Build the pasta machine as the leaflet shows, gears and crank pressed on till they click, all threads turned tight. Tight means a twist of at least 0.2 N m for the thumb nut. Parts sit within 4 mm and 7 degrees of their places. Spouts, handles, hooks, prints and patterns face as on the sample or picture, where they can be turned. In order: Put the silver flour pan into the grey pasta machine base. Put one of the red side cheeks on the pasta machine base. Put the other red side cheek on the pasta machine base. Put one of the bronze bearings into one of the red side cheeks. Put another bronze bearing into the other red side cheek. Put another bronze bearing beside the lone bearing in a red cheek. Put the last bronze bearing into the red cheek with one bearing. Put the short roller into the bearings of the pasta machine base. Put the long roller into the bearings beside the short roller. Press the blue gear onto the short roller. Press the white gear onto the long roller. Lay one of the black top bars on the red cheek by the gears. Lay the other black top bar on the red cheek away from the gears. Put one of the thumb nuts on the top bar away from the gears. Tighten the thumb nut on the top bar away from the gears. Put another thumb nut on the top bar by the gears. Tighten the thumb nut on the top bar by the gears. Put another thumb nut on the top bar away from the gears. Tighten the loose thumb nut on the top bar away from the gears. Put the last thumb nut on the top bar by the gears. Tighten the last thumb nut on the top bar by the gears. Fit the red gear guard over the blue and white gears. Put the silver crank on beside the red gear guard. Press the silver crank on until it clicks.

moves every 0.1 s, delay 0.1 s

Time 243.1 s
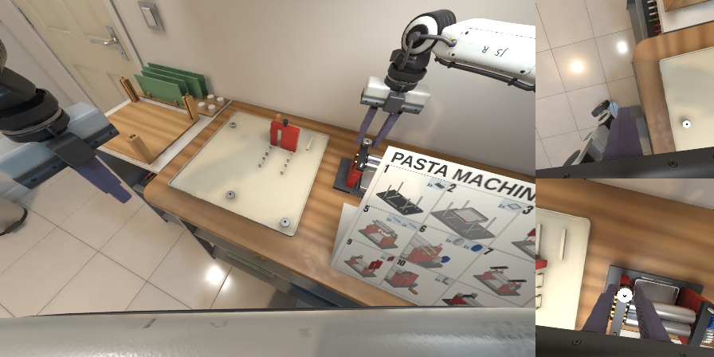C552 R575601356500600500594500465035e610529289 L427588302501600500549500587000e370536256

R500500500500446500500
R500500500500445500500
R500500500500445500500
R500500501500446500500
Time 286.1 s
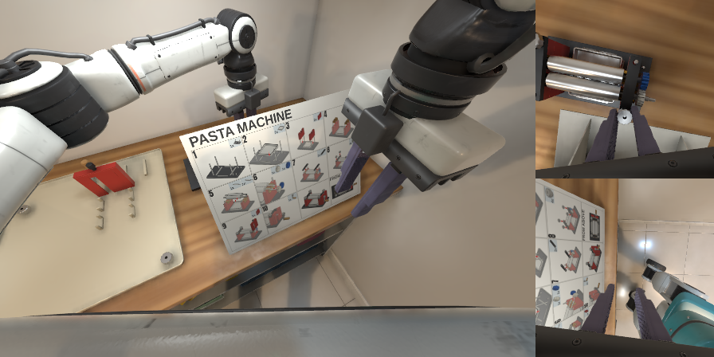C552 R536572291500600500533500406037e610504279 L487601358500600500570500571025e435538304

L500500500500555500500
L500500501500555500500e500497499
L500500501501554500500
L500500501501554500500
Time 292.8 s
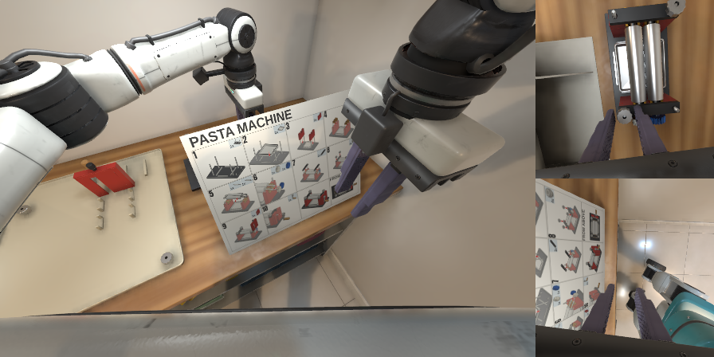C552 R536572291500600500533500406037e610504279 L487600358500600500452500588034e434538304

hold
hold
hold
L500501500
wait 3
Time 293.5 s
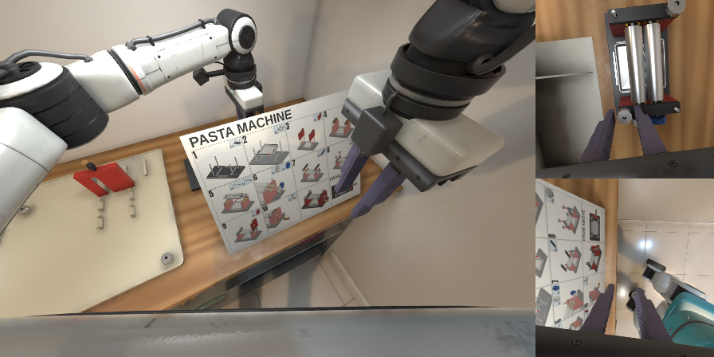C552 R536573291500600500533500406037e610504279 L487601358500600500453500588034e434538304

L500500500500500500466
hold
hold
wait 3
L500500501500512500500
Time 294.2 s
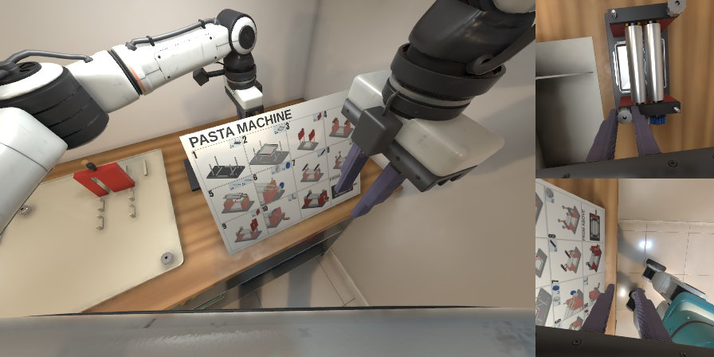C552 R536573291500600500533500406037e610504279 L487601358500600500453500588025e434538304

L500500501500534500500
L500500501500549500500
L500500500500554500500
L500500500500555500500e499498499
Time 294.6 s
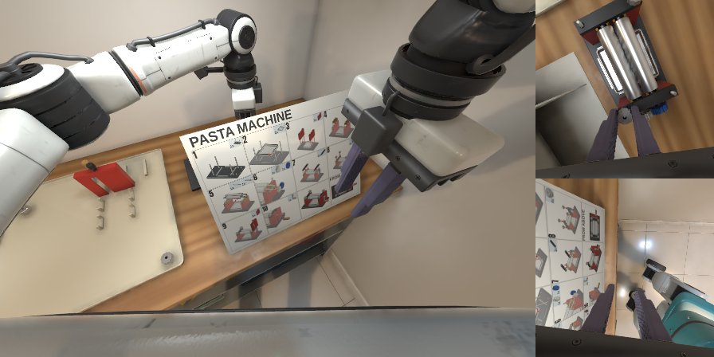C552 R536573291500600500533500406037e610504279 L487601358500600500495500600025e435539304

L500500500500555500500
L500500500500555500500
L500500500500554500500e501497500
L500500500501554500500
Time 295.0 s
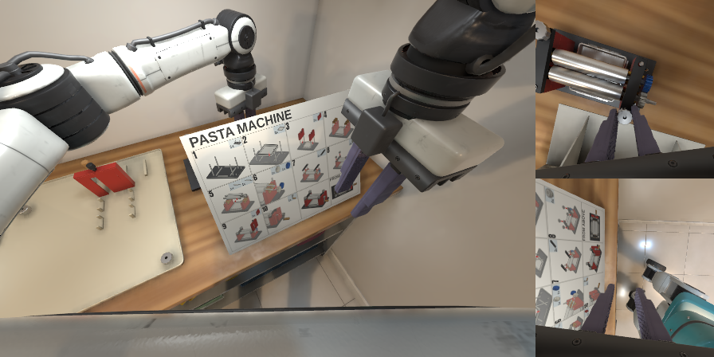C552 R536573291500600500533500406037e610504279 L487601358500600500571500571025e435539304

L500500500501554500500
L500500500500555500500
L500500500500555500500
L499500500500554500500e500498500
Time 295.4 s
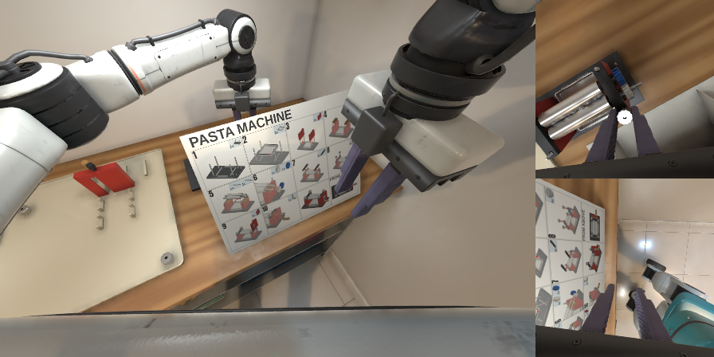C552 R536573291500600500533500406037e610504279 L487601358500600500600500496025e435538304

L499500500500554500500
L499500500501555500500
L499500500501555500500
Re499500500 L499499500500554501500e500497500
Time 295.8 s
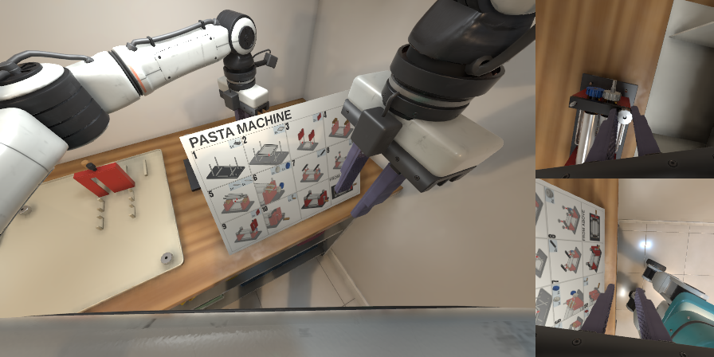C552 R536573291500600500533500406037e610504279 L487601358501600500565500424025e434539304

L499499500500554501500
L499499500501554501500
L499499500501554501500
Re500500500 L499499500501555500500e499497500
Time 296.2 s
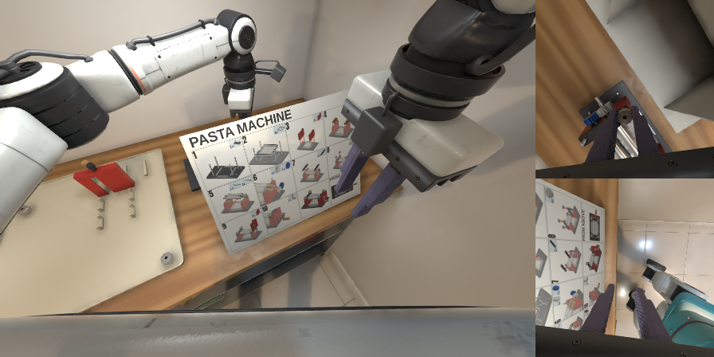C552 R536573291500600500533500406037e610504279 L487601358500600500488500401025e434538304

L499499501501555500500
L499499501501554500500
L499499501501554500500
L499499501501554500500e499496500
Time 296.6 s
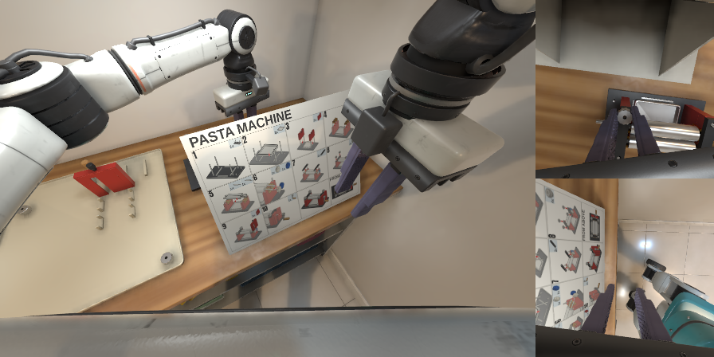C552 R536573291500600500533500406037e610504279 L487601358500600500419500442025e435538304

L499499501501554500500
L499499501501555500500
L499499501501555500500
L500499501501542500500
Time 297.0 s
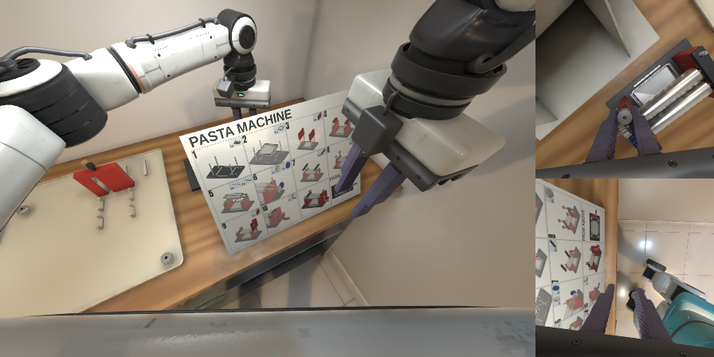C552 R536572291500600500533500406037e610504279 L487601358500600500402500521025e435538304

L500499501500520500500
hold
hold
L500499501501500500510
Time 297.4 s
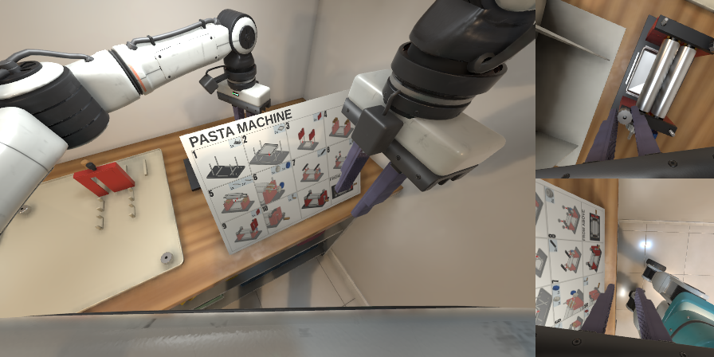C552 R536572291500600500533500406037e610504279 L487601358500600500417500556025e435538304

hold
L500499501500499500500
hold
L501500499500496500500
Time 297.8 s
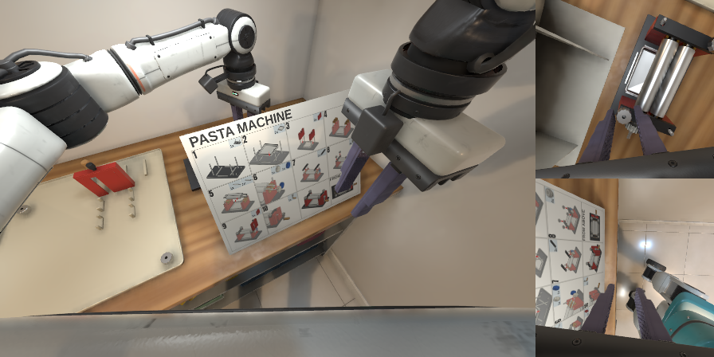C552 R536572291500600500533500406037e610504279 L487601358500600500417500556035e435538304

L500500499500478500500e499498500
L500500500500459500500
L500501500500451500500
L500501500500449500500e499500499
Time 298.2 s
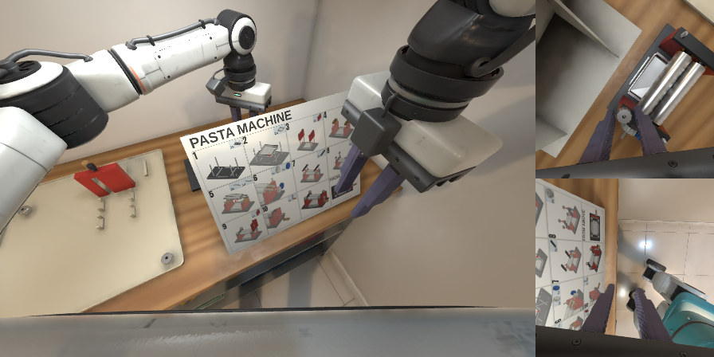C552 R536573291500600500533500406037e610504279 L487601358500600500404500526035e435538304

L500500500500449500500
L500499500500449500500
L500500500500448500500e499499499
L500500500500448500500
